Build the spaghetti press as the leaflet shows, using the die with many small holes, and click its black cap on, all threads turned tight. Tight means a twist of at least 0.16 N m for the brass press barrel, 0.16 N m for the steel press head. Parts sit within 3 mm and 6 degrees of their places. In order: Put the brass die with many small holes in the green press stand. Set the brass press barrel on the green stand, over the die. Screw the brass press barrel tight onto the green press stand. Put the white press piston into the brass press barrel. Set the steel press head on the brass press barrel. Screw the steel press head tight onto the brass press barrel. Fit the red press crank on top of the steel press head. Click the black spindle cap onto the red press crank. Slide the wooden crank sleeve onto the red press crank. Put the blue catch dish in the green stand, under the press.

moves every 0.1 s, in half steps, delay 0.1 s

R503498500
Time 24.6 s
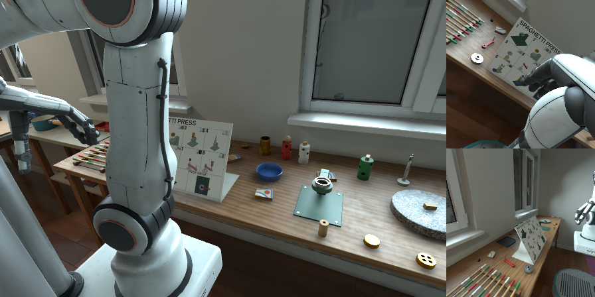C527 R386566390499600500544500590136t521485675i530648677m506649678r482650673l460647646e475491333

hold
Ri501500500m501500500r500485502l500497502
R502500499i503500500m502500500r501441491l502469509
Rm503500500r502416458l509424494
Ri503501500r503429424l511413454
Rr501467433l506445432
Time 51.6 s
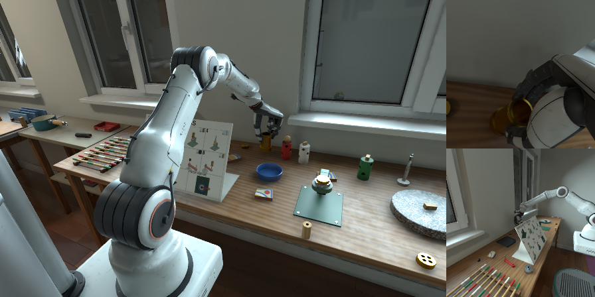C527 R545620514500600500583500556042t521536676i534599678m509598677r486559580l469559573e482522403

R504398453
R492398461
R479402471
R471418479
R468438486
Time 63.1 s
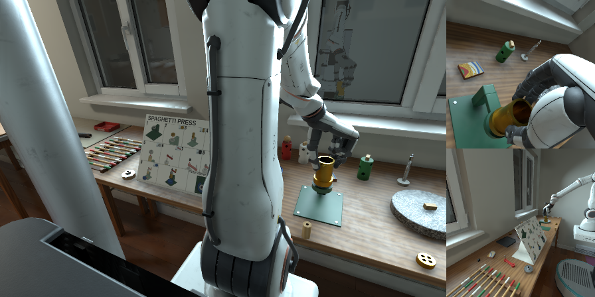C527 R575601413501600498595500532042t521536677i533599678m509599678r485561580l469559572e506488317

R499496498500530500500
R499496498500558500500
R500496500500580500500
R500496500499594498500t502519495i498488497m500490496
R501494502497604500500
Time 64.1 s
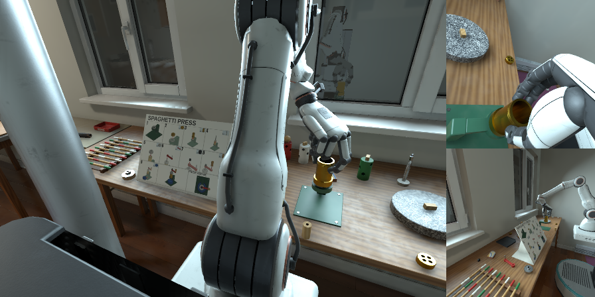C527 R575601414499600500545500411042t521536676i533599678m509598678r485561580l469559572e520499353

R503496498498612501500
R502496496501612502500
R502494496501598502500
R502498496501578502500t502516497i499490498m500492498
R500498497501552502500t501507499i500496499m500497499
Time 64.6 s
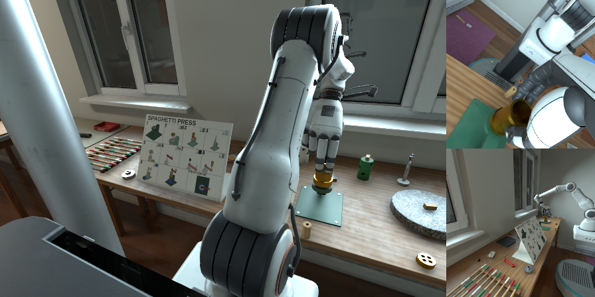C527 R575601414499600501447500415042t521536676i533599678m509598678r485561580l469559572e535509361

R500496497501528502500t500499500i500501500m500501500
R500496497501512502500
Rt501499500i499502500m500502500
Rt501498500i500502500m500502500
Rt501495500i500505500m500504500r500500501l500500501
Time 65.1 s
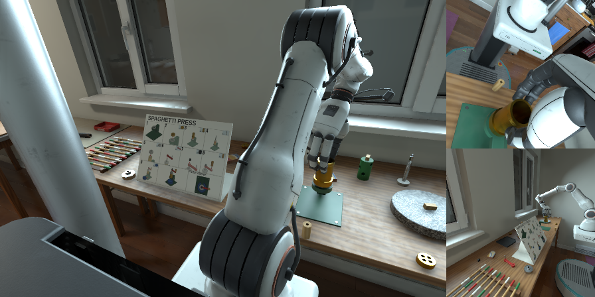C527 R575601414499600502426500432046t520534677i533601678m509601678r485561580l469559572e538509359

Rt500493500i500505500m500504500r500500504l500500504
R499500498t500495500i500503500r500498505l500499505
Rr500497509l501497508
R499498498500488500500i501500500m500501500r500498506l501498505
R499498498500462500500r500501505
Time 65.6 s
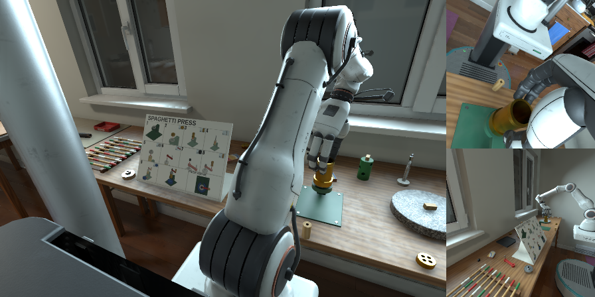C527 R575601414498600502426500432057t521527677i533606678m509605678r485559586l468558578e538509359

R497498500500434500500r500500503l501500502
R497500500500408500500r500500503l501500502
R497498500500392500500l501500502
R497498500499386498500r500499502l501499502
R497496500499388498500
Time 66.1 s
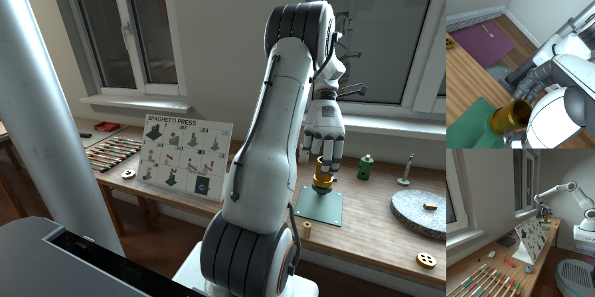C527 R575601414497600501486501401058t521527677i534606678m509606678r486558592l469557583e530506360

R496496498499386498500
R496496498500386497500
R496498498500388497500
R496498498502390499500
R498498497502394499500
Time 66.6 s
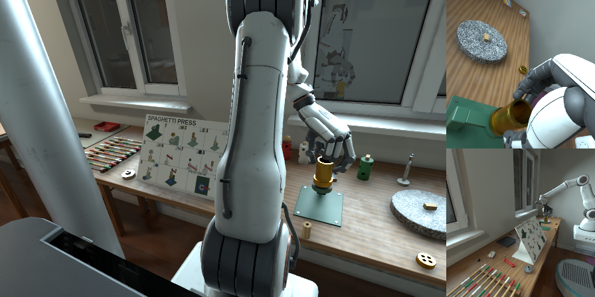C527 R575601414498600498581500441058t521527677i534606678m509606678r486557593l470555584e515493343

R497496495502400499500
R497498495503412500500
R498498497503432500500t500504500i500497500m500496500
R499498498503458498500t500509500i500492500m500491500
R499496498503482498500t501503500i500499500m500499500
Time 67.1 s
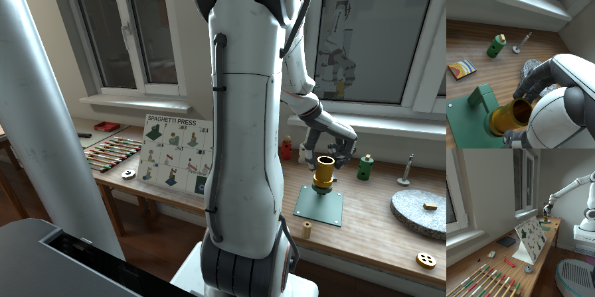C527 R574601413500600497597500524056t521528677i534605678m509605678r486557593l470555584e507488319

Rt501510499i499496500m500496499r500500498l500500498
Rt501515496i499493498m500493497r500500496l501500496
R500500500501500502500t502522495i499489498m500488497r500500496l501501496
Ri499490498r500500496l501501496
Ri499489498r500500496l501501496
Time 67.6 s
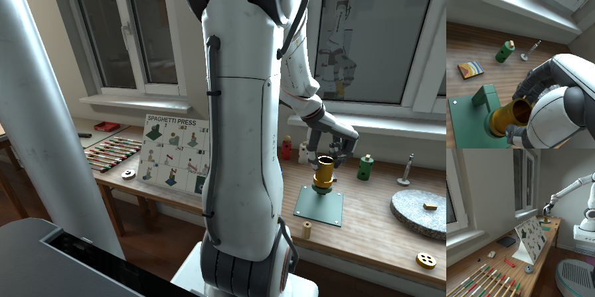C527 R574601413501600498595500532042t522537676i534600677m509600677r486557590l470556581e506488317

R499498498500506500500i499490498m499490497r500501496
R500498500500532500500t502519495r500501496l500501497
R500500500500560500500r500501496l500501497
R500500500499582498500
R503498500497596500500m500490497r500501496l500501497
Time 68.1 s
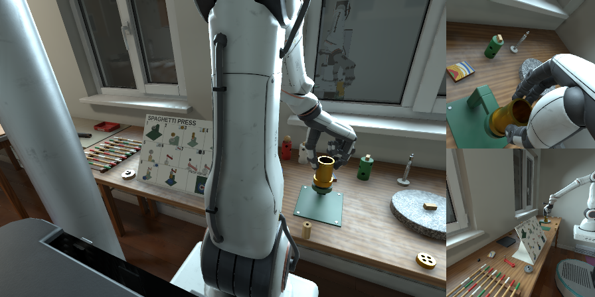C527 R574601413500600499600500508041t522537676i534600678m508599677r486558584l470557576e508488322

R503498500498606501500
R503500500498610501500
R503500500498612501500t501520495r499502499l500501499
R503498498498612501500
R503498498498612501500
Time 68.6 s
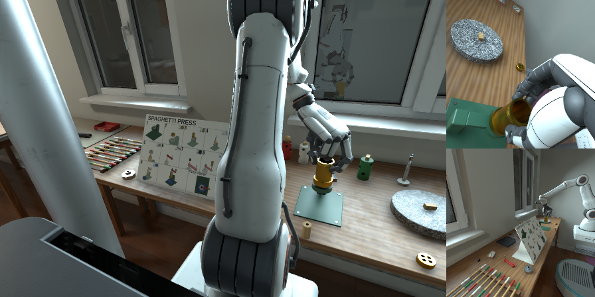C527 R574601414499600500561500421041t522537676i534599678m509599677r486559580l469559572e517496349

R503500498500612503500
R504500495500612503500
R504498495500608503500
R502498496501596502500
R501498494501578502500t502516497i499493499m500493498
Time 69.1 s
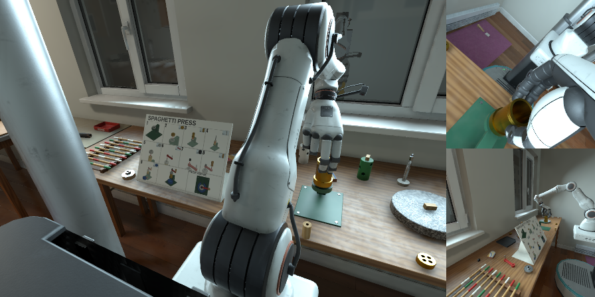C527 R575601414499600501461500408041t521537676i534599678m509599677r486560580l469559572e533508361

R499498496501550502500t501506499i499497499m500497499
R499498496501526502500t501500500i500501500m500501500
Rt500499500m500501500
R500498497501502502500t500499500i500502500m500502500
Rt500499500i500503500m500502500
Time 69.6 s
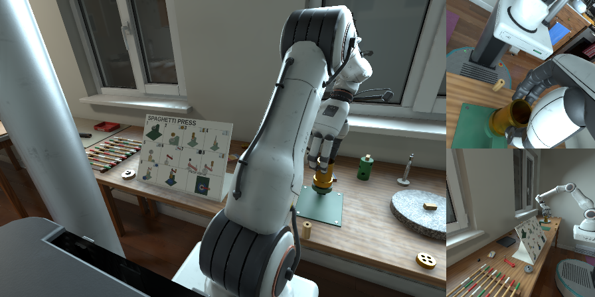C527 R575601414499600502427500432045t521534676i534600678m509600678r486560580l469559572e538509359

Rt501495500i500505500m500505500r500499501l500499501
Rt501493500r500499502l501498505
Rt501495500r500498509l501498504
Rr500498506l501498508
R499500498500486500500r500499504l501499505
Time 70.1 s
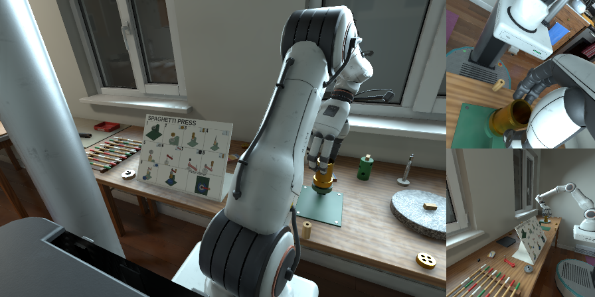C527 R575601414498600502427500432056t521528676i534605678m509605678r486559583l469557576e539509359

R499500498500458500500r500500503l500500504
R497498500502430499500r500500503l501500502
R496498501502406499500r500500503l500500502
R496498501499392498500r500500503l501500502
R497498500497388500500r500500503l500500502
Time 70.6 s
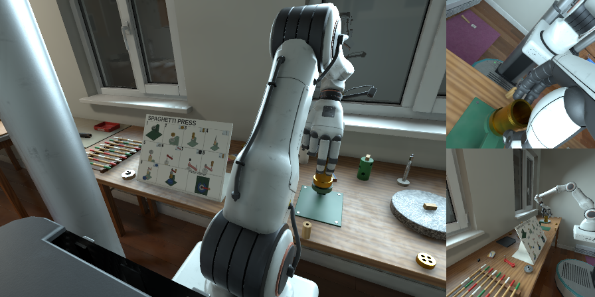C527 R575602414498600502468501405056t522527676i534605678m509605678r486558590l469556582e532507361

R497496500499388498500
R497496500499386498500r500499502l501499501
R496496498500388497500
R498498497502388499500
R498498497502388499500
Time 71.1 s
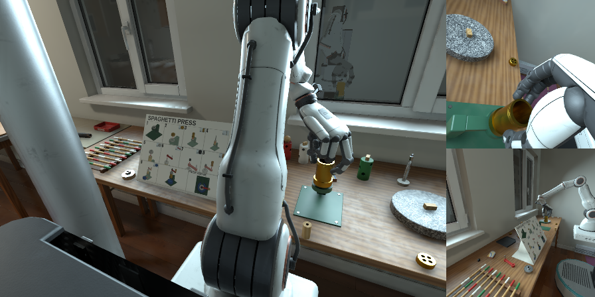C527 R575602414498600498568500426056t522527676i534605678m509605678r486557594l470556584e517496347

R498496497502394499500
R495496496502402499500
R497498495502416499500
R498498497503434498500t500504500i500497500m500496500
R499496498504460499500t500509500i500492500m500491500
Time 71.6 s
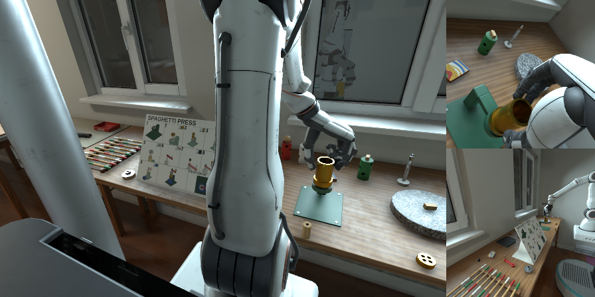C527 R575602413500600496599500514056t522527676i534605678m509605678r486557594l470555585e508488322

R499496498503484500500t500503500i499500500m500499500
Rt500509499i499497500m500497499r500501497l500500498
Rt501514497i499494499m500494498r500500496l501500496
Rt501521495i499489498m500489497r500500496
Ri499490498r500500496l501501496
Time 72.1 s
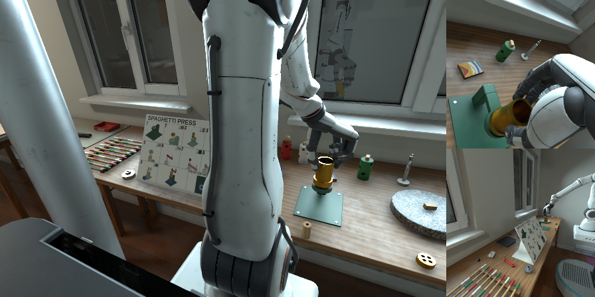C527 R574601413501600498595500532043t522536676i533601678m509600677r486557591l470556583e506488317

R500498500500508500500t501519496i499489498m500489497r500500496l501501496
R500498500500534500500i499489498r500501496
R500500500500562500500r500501496l500501497
R503500500500584500500t502519495r500501496l500501497
R503500500499598498500
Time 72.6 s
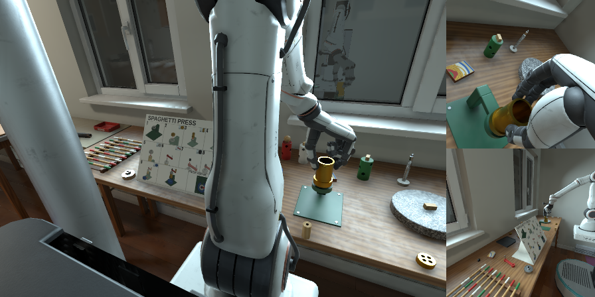C527 R574601413500600498600500507041t521537676i534600678m509599678r486557585l470557577e508488323

R503500500497606500500r499501497l500501497
R503500500498612501500
R503500498498612501500r499502498l500501498
R503500498498612501500
R503500498498612501500
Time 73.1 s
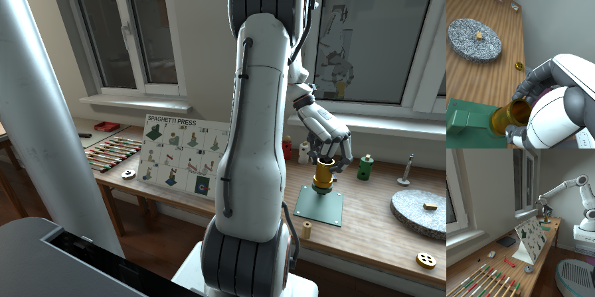C527 R575601414499600500559500420041t521536676i534599678m509599678r486559581l469559573e518496349

R503500498500612503500t503520495r500502498l500501499
R502500496500612503500
R502500496500610503500
R502500496500594503500
R501500494501574502500t501515497i499493499m500493498
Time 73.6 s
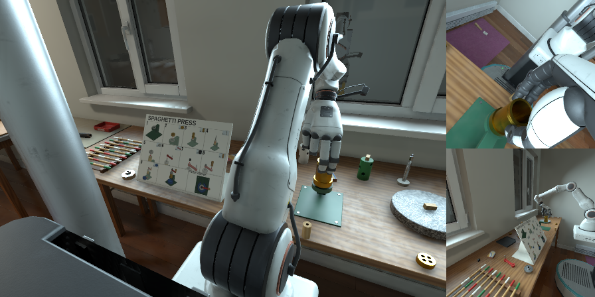C527 R575602414499600501459501409041t522537676i534599678m509599678r486561579l469560572e533508361

R501498494501546502500t501505499i500498499m500497499
R499498496501524502500t500499500i500501500m500501500
R500500497501510502500t501499500i500502500
Rt501499500i500502500m500502500
Rt501498500i500503500m500502500
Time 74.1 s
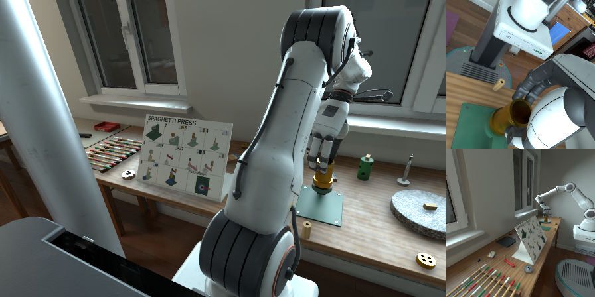C527 R575602414499600502426500432045t521534676i534600678m509600678r486561579l469560572e538509359

Rt500494500i500505500m500506500r500499502l500499502
Rt500493500i500503500m500504500l501496504
Rt499495500i500502500m500503500r500497509l500498506
Rr500498506l501498508
R499498498500484500500r500496506
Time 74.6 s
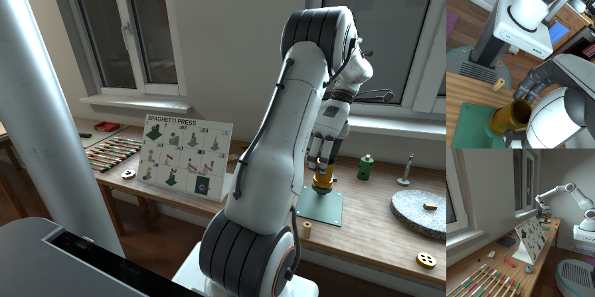C527 R575602414498600502426500432056t522528676i534605678m509605678r486559583l469557576e539509359

R499498498500456500500r500499507l501499505
R497498500500426500500l501499503
R496498501500402500500l501500502
R496498501500390500500l501500502
R496498498499388498500
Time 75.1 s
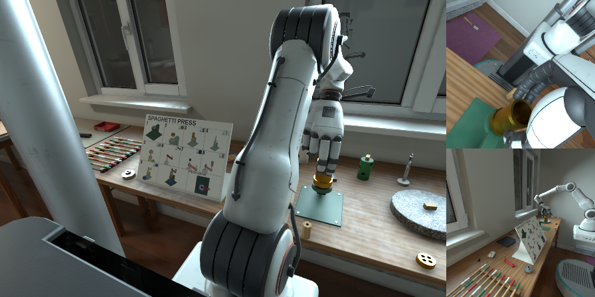C527 R575602414497600502470501405057t521527676i534605678m509606678r486557593l470556584e532507361

R496496498499388498500
R497496500499388498500
R497498500500390497500
R496498498502386499500
R497496495502390499500
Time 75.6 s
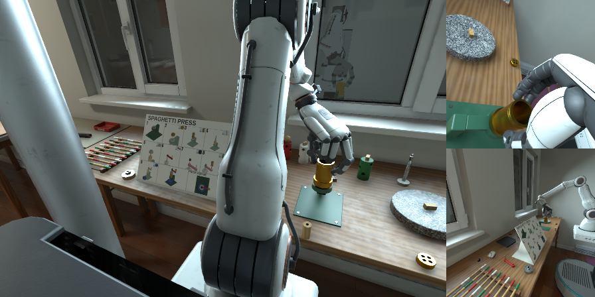C527 R575602414498600498569500428057t521527676i534605678m509606678r486557594l470556585e517496347

R497496495502394499500
R496498498502402499500
R498498497502416499500
R498496497503436500500t500504500i500496500m500496500
R498496497504464499500t500510500i500491500m500490500
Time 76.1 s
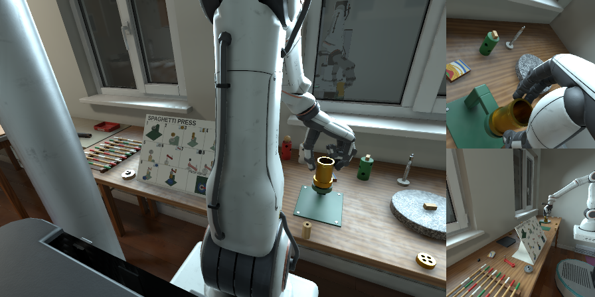C527 R575602413500600496599500516057t521527676i534605678m509606678r486557594l470556585e508488322

R499498498503486498500t500504500i500499500m500499500
Rt501510498i499496499m500497498r500501497l500500497
R499500498501500502500t501515496i499493498m500494497r500500496l501500496
Rt502518495i499491498m500491497r500500496
Rt501516497r500500496l501501496
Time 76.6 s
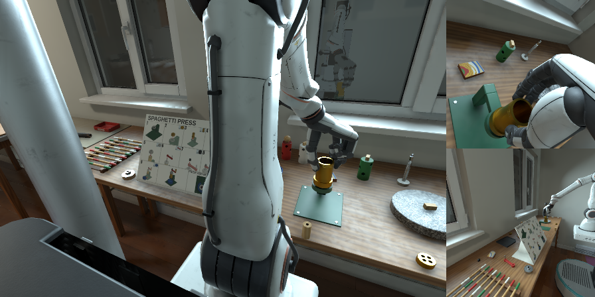C527 R574602413501600498595500532043t522536675i534601677m509601677r486557591l470556582e506488317

R500498500500512500500t501517496i499490498m499490497r500500496
R500498500500538500500i499489498m499490498r500501496l501501497
R502498499500566500500t501518496m500489498r500501496l500501497
R502498499499586498500r500501496l500501497
R503498500497598500500
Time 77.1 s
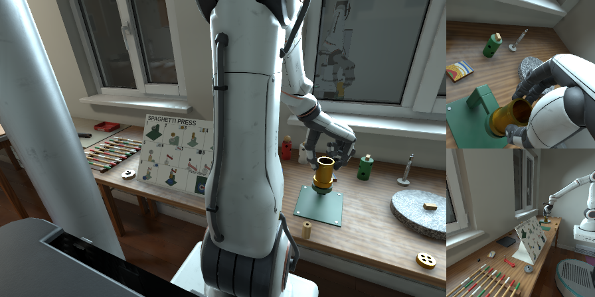C527 R574602413500600499600500505041t522537676i534600677m509599677r486558585l470557577e508488323

R503498500498606501500r499501497l500501497
R503498500498610501500
R502498499498610501500m499491497r499502498l500501498
R502500499498610501500
R503500498498612501500r500502498l500501499
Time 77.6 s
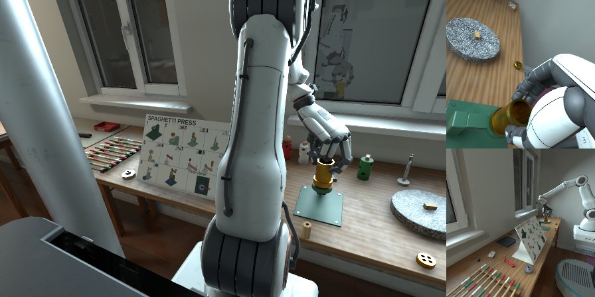C527 R575602414499600500557500418041t521536676i534599677m509599678r486559581l469559573e518497350

R502498496500612503500
R502500496500612503500
R502500496501608502500
R502498496501592502500
R501498494502570503500t501514497i499494499m500494498
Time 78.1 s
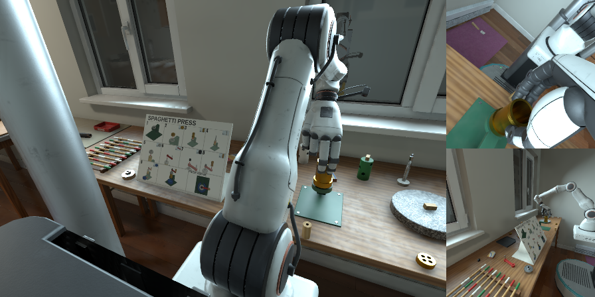C527 R575602414499600501457500410041t521536676i534599677m509599677r486560579l469560572e534508361

R499498496502542503500t500504500i500498500m500498500
R500498497501522502500t500499500i500501500m500501500
Ri500502500m500502500
Rt501499500i500502500m500502500
Rt501498500i500503500m500502500
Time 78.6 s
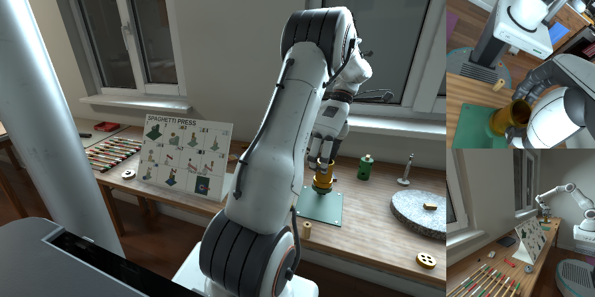C527 R575602414499600501426500432045t521534676i534600678m509600678r486560579l469560572e539509360

Rt501494500i500505500m500504500r500499502l500499502
Rt500494500m500504500r500499505l501497504
Ri499502500r500498505l501497508
Rr500498509l501499504
R499498498503482500500l500500502
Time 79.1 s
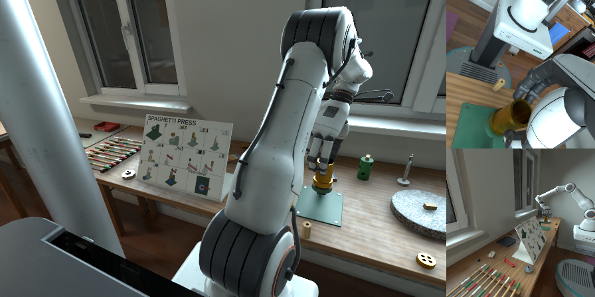C527 R575602414498600501427500432056t521528676i534605678m509605678r486559585l469557578e539509360

R499498498503452500500r500500505l500500502
R497498500500424500500r500500503
R496500501499402498500r500500503
R496498501499390498500l501500502
R497496500499386498500r500500502l501500502
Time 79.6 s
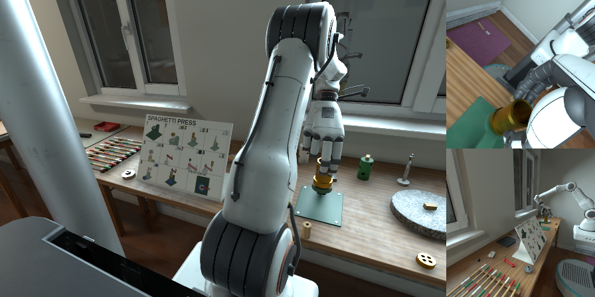C527 R575602414497600502482501402057t521527676i534605678m509605678r486557593l469557581e532507361

R497496500499388498500l501500502
R496498498499388498500l500499502
R496498498500386497500
R498496497500386497500l500499501
R498496497502392499500
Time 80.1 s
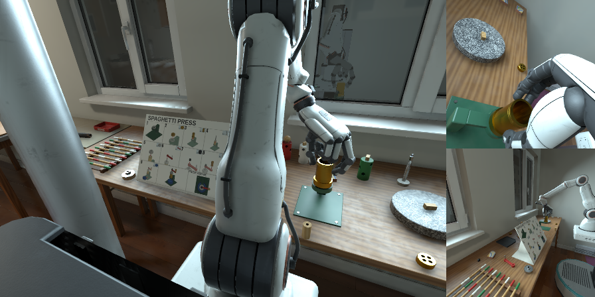C527 R575602414498600498578500438057t521527676i534605678m509605678r486557594l469556584e516495346

R496498498502396499500l501500501
R495498496502402499500
R497498495502416499500
R499496496503440500500t500505500i500496500m500495500
R500496497503468500500t500510500i500490500m500490500
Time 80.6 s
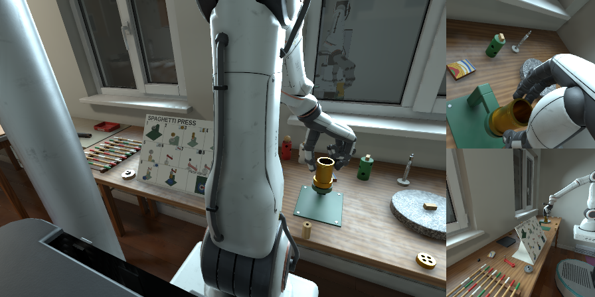C527 R574602413501600497597500522056t521527676i534605678m509605678r486557594l470556585e508488322

R499498498503486500500t500504500i500499500m500498500r500500499l500500499
Rt501510498i499497499m500497498r500500496l500500497
Rt501515496i499494498m500494497l501500496
R499498498502502499500t501518495i499491498m500491497r500500496l501501496
Rt501518496i499489498m500489497r500500496l501501496
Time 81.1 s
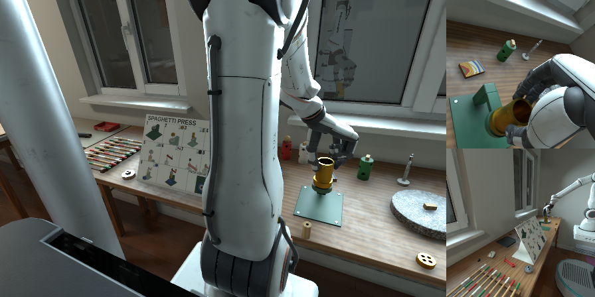C527 R574602413501600498595500532043t521537675i533601677m509600677r486557591l470556581e506488317

Rr500500496
R500498500500514500500i499489498r500501496l500501497
R500498500500540500500r500501496l500501497
R500498500500568500500t502518496r499501496l500501497
R503498500500588500500
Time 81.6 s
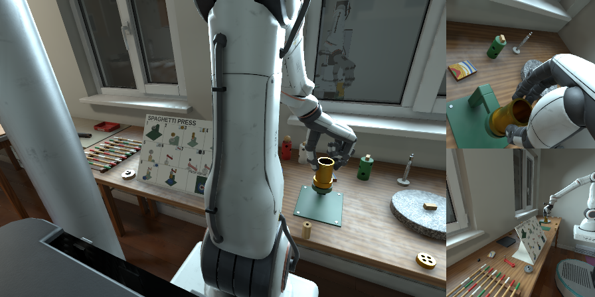C527 R574602413500600499599500511042t521537676i534600677m509600677r486558584l470558576e507488320

R503498500497598500500r499501496l500501497
R503498500497608500500
R503498500497610500500
R502498499498612501500r500502499l500501499
R503500498498612501500
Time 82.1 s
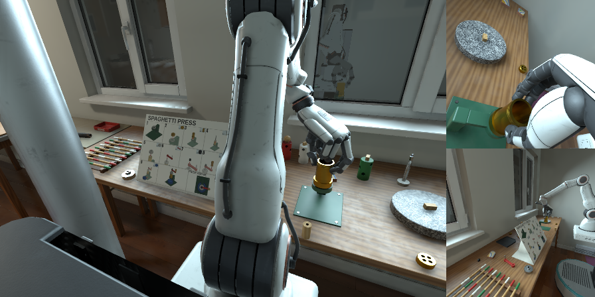C527 R575602414499600499565500424042t522536676i534599677m509599677r486559580l469559573e516495345

R503500498498612501500
R503498498500612503500
R502500496500614503500
R502500496500606503500
R502498496501590502500
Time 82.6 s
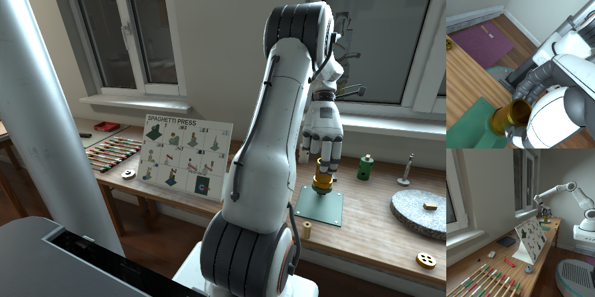C527 R575602414499600501464500407042t522536676i534599677m509599677r486560580l469560572e531507361

R501498494501568502500t501512497i499494499m500494498
R501498494501542502500t500503500i500499500m500499500
R499498496501520502500t500499500i500501500m500501500
R500498497501506502500t501499500i500502500m500501500
R500498497501502502500t501499500i500502500m500502500
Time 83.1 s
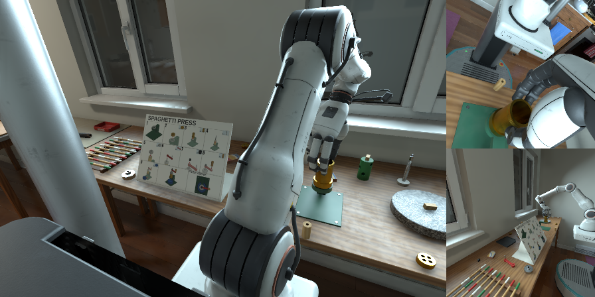C527 R575602414499600502427500432045t521534676i534600678m509600678r486560580l469560572e538509360

Rt501498500i500503500m500503500
Rt501495500i500504500m500505500r500499502l500499502
Rt500494500i500503500m500504500r500498506l501497507
Rr500498505l501498505
R499500498500478500500t500498500r500498509l501498507
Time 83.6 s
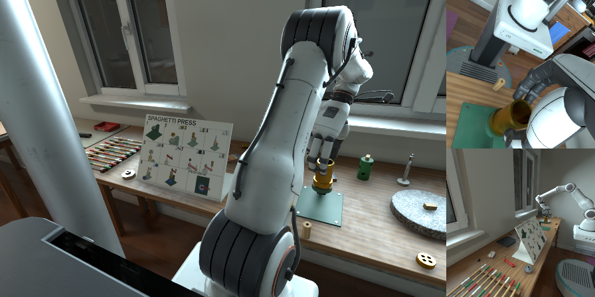C527 R575602414499600502426500432055t522528676i534605678m509605678r486559584l469557577e539509359

R499500498500448500500l500500504
R497498500500422500500r500499506l500500504
R497498500500400500500r500500503l501500502
R496498501499390498500r500500502l501500502
R496498501499386498500i500501500r500500502l501499501
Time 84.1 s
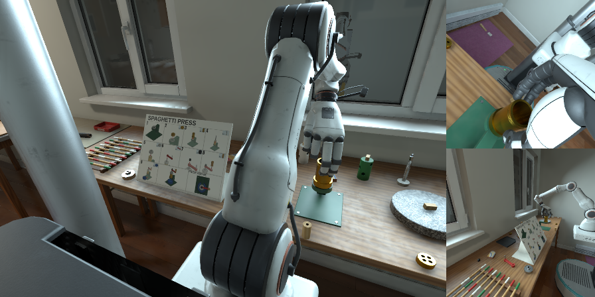C527 R575603414497600501484501401057t522527676i534605678m509606678r486557592l469557583e532507361

R497496500499386498500r500500501l500499501
R499496498499388498500l500499501
R499498498500388497500
R496498498502386499500
R495496496502390499500
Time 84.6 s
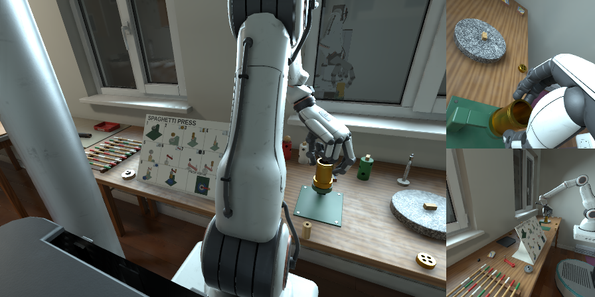C527 R575603414498600498579500439057t522527676i534606678m509606678r486557594l469556584e516495346

R498496497502394499500
R498498497502404499500
R497498495502418499500
R498496497504442499500t500505500i500495500m500495500
R499496498504470499500t500510500i500490500m500490500
